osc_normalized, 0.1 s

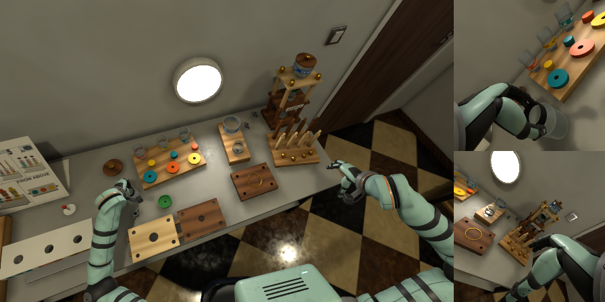R 506 -258 346, 0 0 -100, 100 0 0, 81, tips 13 -10 103, 20 89 104, 5 90 105. L 576 481 90, 0 0 -100, -95 -31 0, 42, tips 13 -12 105, 20 -67 106, 5 -65 105. Base. Camera 272 150 965, 49 -9 -87, -5 -100 7

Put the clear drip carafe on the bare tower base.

[0.000, 0.000, 0.000, 0.000, 0.000, 0.000, -1.00, 0.000, 0.000, 0.000, 0.000, 0.000, 0.000, 0.000, 0.000, 0.000, 0.000, 0.000, 0.000, 0.000, 0.000, 0.000, 0.13, 0.000, 0.011, 0.000, 0.000, 0.008, 0.000, 0.000, -0.012, 0.000, 0.000, 0.000, 0.000]
